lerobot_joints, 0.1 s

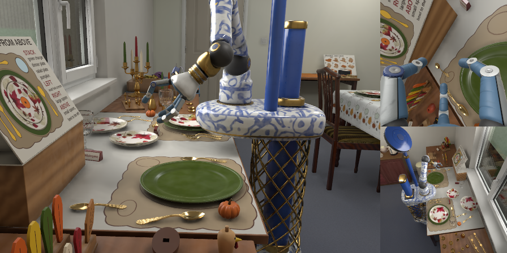R joints -64 35 17 102 -73 59 -56, 356 461 242, 74 2 -67, -67 -3 -74, 70, tips 0 -45 147, 36 21 147, -36 21 147. Torso joints 557. Base. Camera 260 1462 457, 0 -97 -25, -100 0 2
{"j1.pos": -63.6, "j2.pos": 34.5, "j3.pos": 16.6, "j4.pos": 102.1, "j5.pos": -72.6, "j6.pos": 58.7, "j7.pos": -56.3, "grip.pos": 49, "thumb_x.pos": 0.0, "thumb_y.pos": -45.2, "thumb_z.pos": 146.7, "index_x.pos": 36.4, "index_y.pos": 21.3, "index_z.pos": 146.5, "middle_x.pos": -36.3, "middle_y.pos": 21.2, "middle_z.pos": 146.5, "t1.pos": 556.9, "forward.pos": 0.0, "left.pos": 0.0, "turn_left.pos": 0.0}

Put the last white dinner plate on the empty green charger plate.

{"j1.pos": -58.7, "j2.pos": 32.8, "j3.pos": 14.4, "j4.pos": 102.9, "j5.pos": -75.6, "j6.pos": 53.9, "j7.pos": -59.3, "grip.pos": 52, "thumb_x.pos": 0.0, "thumb_y.pos": -44.7, "thumb_z.pos": 146.6, "index_x.pos": 38.4, "index_y.pos": 22.5, "index_z.pos": 146.7, "middle_x.pos": -38.2, "middle_y.pos": 22.5, "middle_z.pos": 146.7, "t1.pos": 556.9, "forward.pos": 0.0, "left.pos": 0.0, "turn_left.pos": 0.0}
